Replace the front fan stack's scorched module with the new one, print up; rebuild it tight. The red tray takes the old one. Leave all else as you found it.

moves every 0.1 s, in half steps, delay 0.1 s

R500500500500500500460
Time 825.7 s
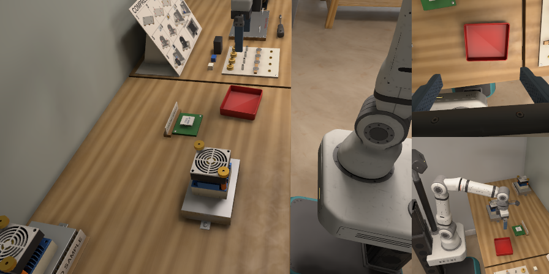C545 R523603446500600500526500597110e601533396

R495500487500512500460
R487500467500532500460
R472498437500558500460
R463498413500582500460
R457500395500598500462
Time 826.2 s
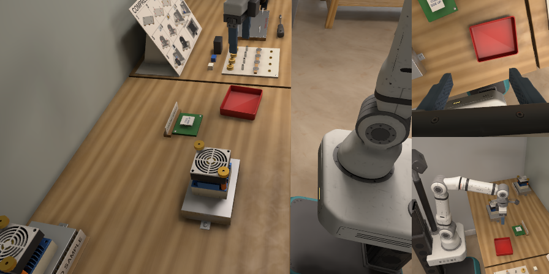C545 R518602435500600500558500581070e601533394

R454500390500604500500
R452500390498604502500
R452500390498604502500
R454500388498606502500
R454500388500606500500
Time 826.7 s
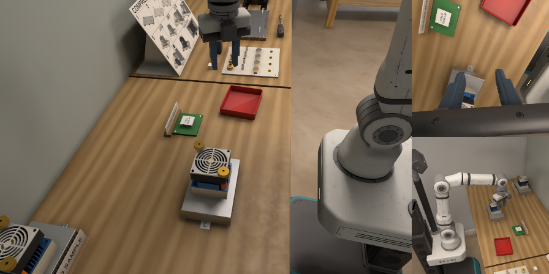C545 R508602410500600500599500515041e599533393

R452500390500604500500
R452500390498604502500
R453500392498602502500
R454500396498600502500
R461510414500582500500
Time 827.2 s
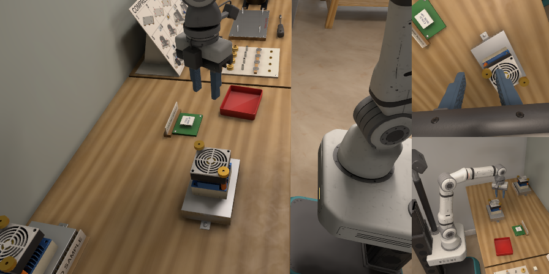C545 R495602381500600500568500426041e587535389

R474524437500560500500
R487550467500534502500
R495580487498514502500
R498588498
R500574500
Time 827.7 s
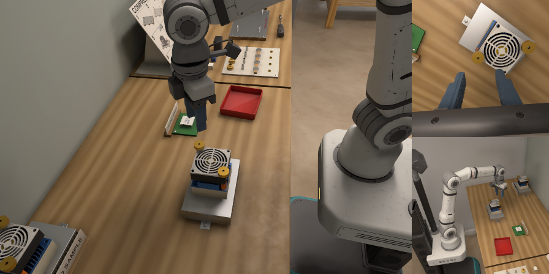C545 R491615372500600500544500410041e582536386

R500544500
R502520500
hold
hold
hold
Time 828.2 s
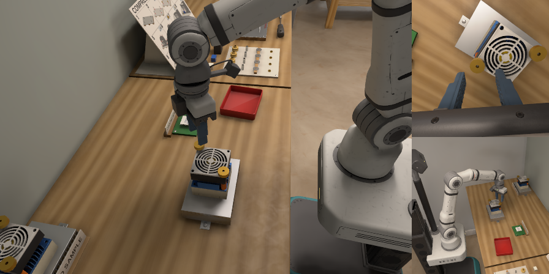C545 R492623372500600500544500410041e580537386

R499514506500502500500
R498530510
R500542508500502498500
R500542502
R500536500
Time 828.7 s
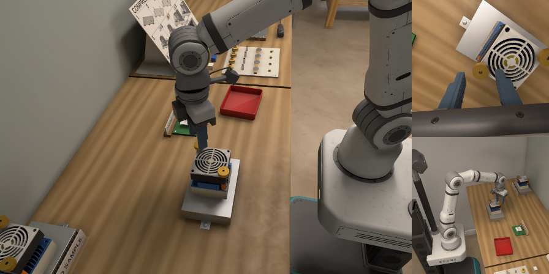C545 R491630373501600500543499410041e577538386

R500526500
R502512500
hold
R500500500
R500500500500500500460
R500500500500500500460
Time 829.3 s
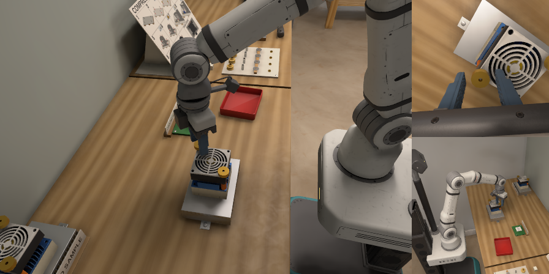C545 R491633373501600500543500410041e576538386

R500500500500500500460
hold
R500500500500500500467
hold
R500498500502494500500
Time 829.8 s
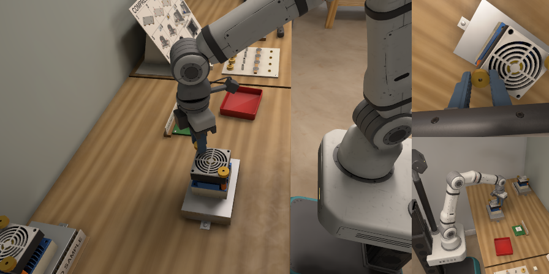C545 R491633373501600500543499410024e576538386

R500498500500456500500
R500498500500416500500
R500498500500392500500
R500498500500386500500
R500498500498384500500
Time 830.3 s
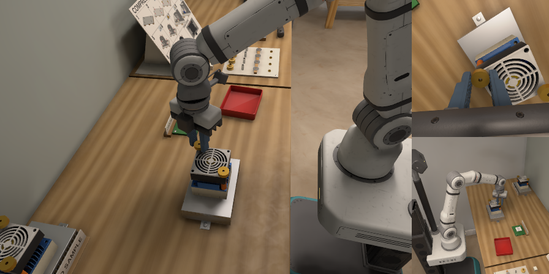C545 R491633373501600501589500455024e576538385

R500498500498386500500
R500498500498386500500
R500498500500386500500
R500498500500386500500
R500498500500386500500
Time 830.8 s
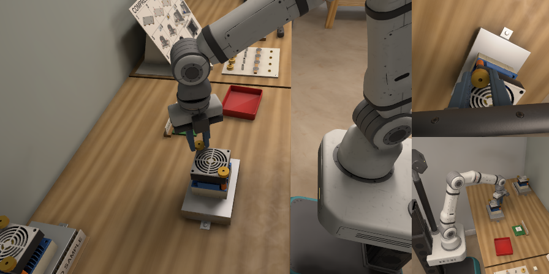C545 R491633373500600500587499550024e576538386

R500498500500386500500
R500498500500386500500
R500498500500386500500
R500498500500386500500
R500498500500386500500
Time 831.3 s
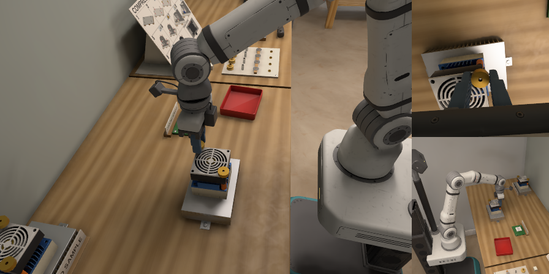C545 R491633373500600500507500600024e576538386

R500498500500386500500
R500498500500386500500
R500498500500386498500
R500498500500386498500
R500498500500384500500
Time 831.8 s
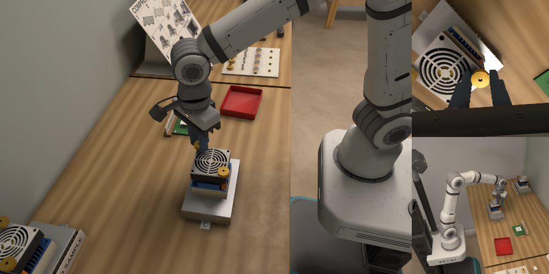C545 R491633373500600501427500569024e576538386

R500498500498384500500
R500498500498386500500
R500498500500386500500
R500498500500386500500
R500498500500386500500
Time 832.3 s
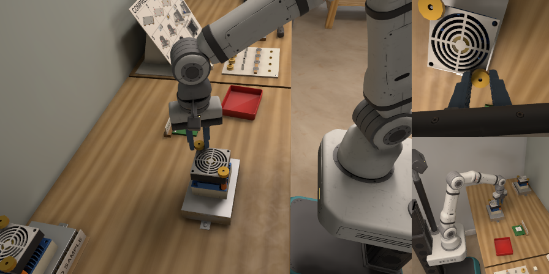C545 R491633373500600500405500468024e576538386

R500500500500386500500
R500498500500386500500
R500498500500394500500
R500498500500430500500
R500500500500470500500
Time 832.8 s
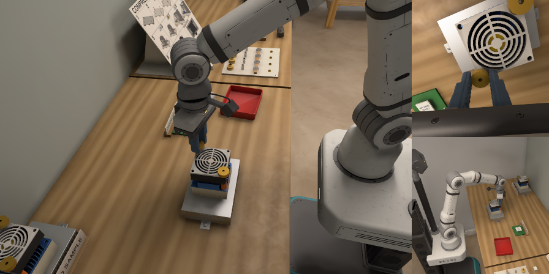C545 R491633373500600500461500408024e576538386

hold
hold
R500500500500506500510
R500500500500518500509
R500500500500556500500
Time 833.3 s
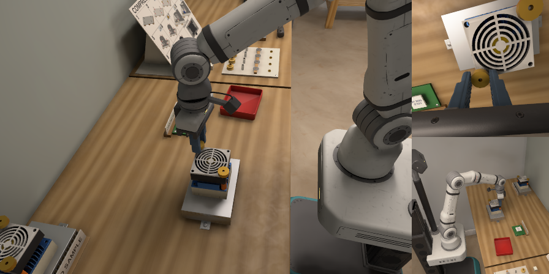C545 R491633373500600500462500408026e576538386

R500500500500594500500
R500498500500616500500
R500498500500620500500
R500500500500622500500
R500500500500622500500
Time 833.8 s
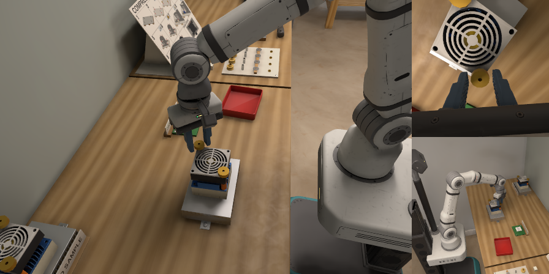C545 R491633373500600500407500465033e576538386

R500500500500622500500
R500500500500622500500
R500500500500622500500
R500500500500622500500
R500498500500622500500
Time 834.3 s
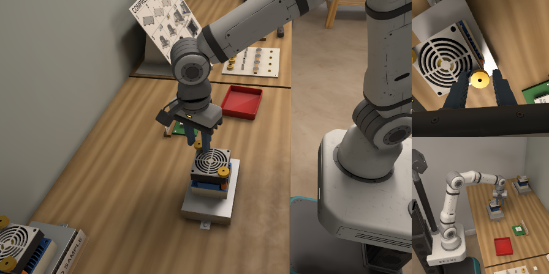C545 R491633373500600500423500564033e576538386

R502500500500622500500
R502500500500620500500
R500500500500620500500
R500498500500622500500
R500500500500622500500
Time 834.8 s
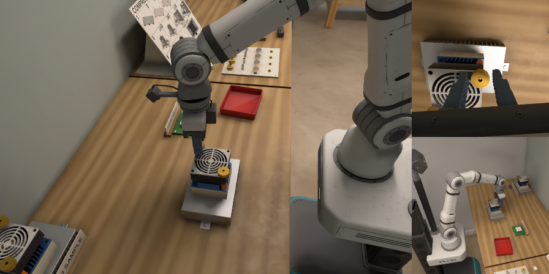C545 R491633373500600500516500599033e576538386

R500500500500622500500
R500500500500622500500
R500500500500622500500
R500500500500622500500
R500500500500622500500
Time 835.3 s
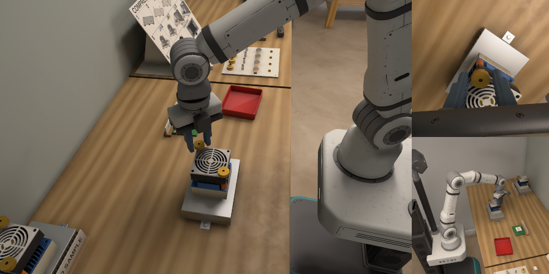C545 R491633373501600500597499525033e576538386

R500498500500622500500
R500498500500620502500
R500498500500620502500
R500500500500622500500
R500500500500614500485
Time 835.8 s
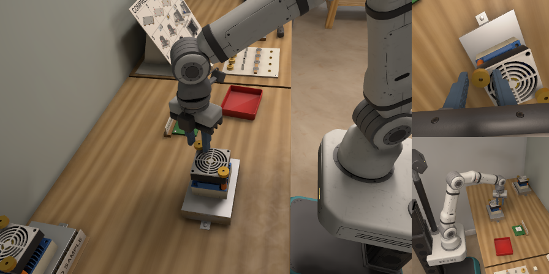C545 R491633373500600500570500429033e576538386

R500500500500570500500
R502500500500514500500
R500500500500450500500
R500500500500406500500
R500500500500382500500
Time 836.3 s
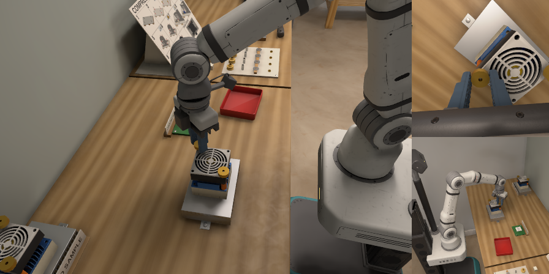C545 R491633373500600500571500430025e576538386

R500500500500378500493
R500500500500378500504
R500500500500378500500
R500500500500378500500
R500500500500378500500
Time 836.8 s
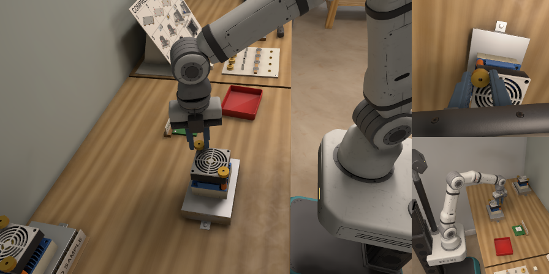C545 R491633373501600500596499527025e576538386

R500500500500380500500
R500500500500378500500
R500500500500378500500
R500500500500378500500
R500500500500378500500
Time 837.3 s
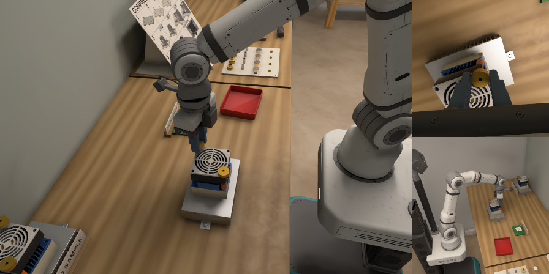C545 R491633373500600500525500597025e576538386

R500500500500378500500
R500500500500378500500
R500500500500378500500
R500500500500378500500
R500500500500380500500
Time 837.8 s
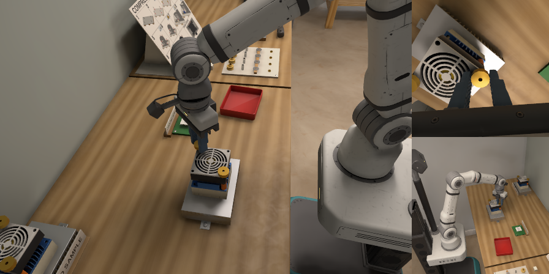C545 R491633373500600500429500570025e577538386

R500500500500380500500
R500500500500378498500
R500500500500378498500
R500500500500378500500
R500500500498378500500
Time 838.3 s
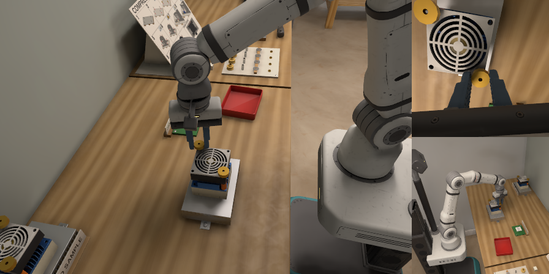C545 R491633373500600500403500474025e576538386

R500500500500378500500
R500500500500378500500
R500500500500386500500
R500500500500424500500
hold
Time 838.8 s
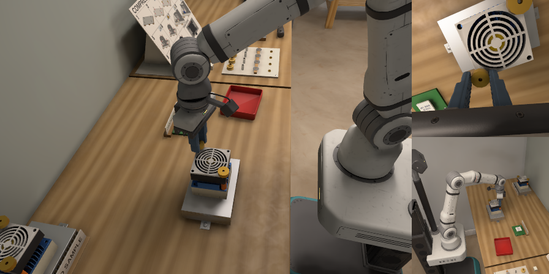C545 R491633373500600500464500407025e576538386

R500500500500494500500
hold
hold
R500500500500506500510
R500500500500518500508
R500500500500556500500
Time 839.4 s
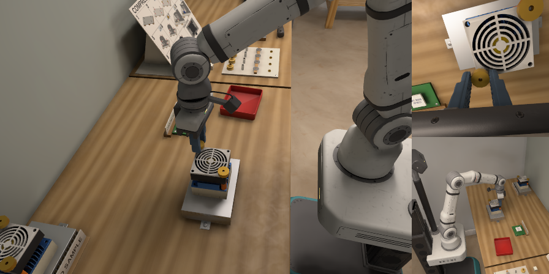C545 R491633373500600500464500407025e576538386

R500500500500594500500
R500500500500616500500
R500500500500622500500
R500500500500622500500
R500500500500622500500
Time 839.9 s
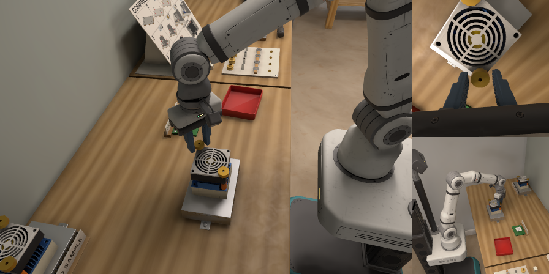C545 R491633373500600500411500455033e576538386

R500500500500622500500
R500500500500622500500
R500500500500622500500
R500498500500620500500
R500498500500620500500
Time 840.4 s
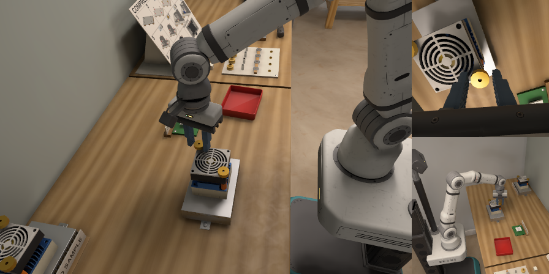C545 R491633373500600500423500564033e576538386

R500500500500622500500
R502500500500622500500
R502500500500622500500
R500498500500622500500
R500500500500622500500
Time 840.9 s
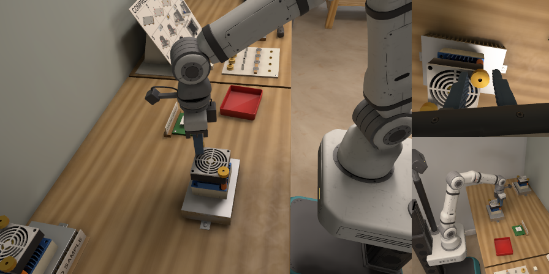C545 R491633373500600500506500600033e577538386

R500500500500622500500
R500500500500622500500
R500500500500622500500
R500500500500622500500
R500500500500620500500
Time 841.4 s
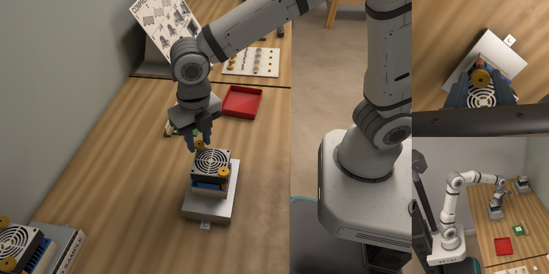C545 R491633373500600500590500545033e576538386

R500498500500620500500
R500500500500622500500
R500500500500622500500
R500500500502622500500
R500500500502612500486
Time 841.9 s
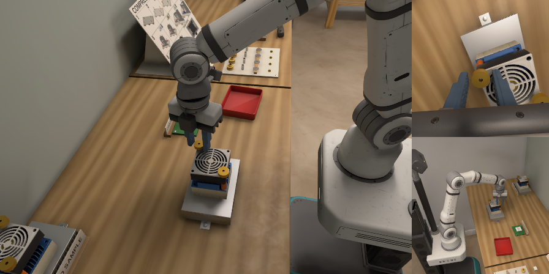C545 R491633373501600500577499437033e576538386

R500500498500570500500
R500500500500514500500
R500498500500450500500
R500498500500406500500
R500498500500384500500
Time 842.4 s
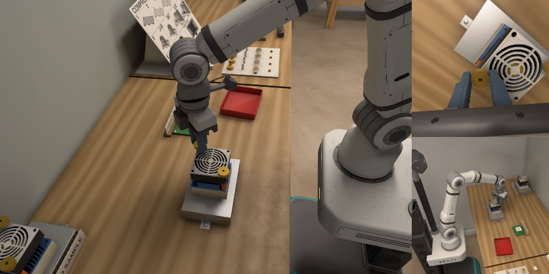C545 R491633373501600500557500418025e576538385

R500498500500378500493
R500498500498378500504
R500498502498378500500
R500498502498378500500
R500498502500378500500
